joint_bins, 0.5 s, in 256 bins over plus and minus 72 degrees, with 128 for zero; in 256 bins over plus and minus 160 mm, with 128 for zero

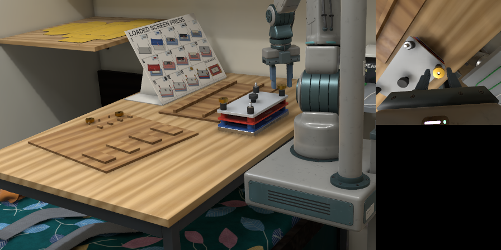R joints 73 15 30 122 -11 46 5, 329 -290 947, -1 0 -100, -67 -74 0, 41. Torso joints 481. Base. Camera -539 1342 1461, 58 -75 -33, -80 -59 -7

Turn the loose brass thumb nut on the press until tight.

143 131 146 128 120 129 47 95 128 128 128 128
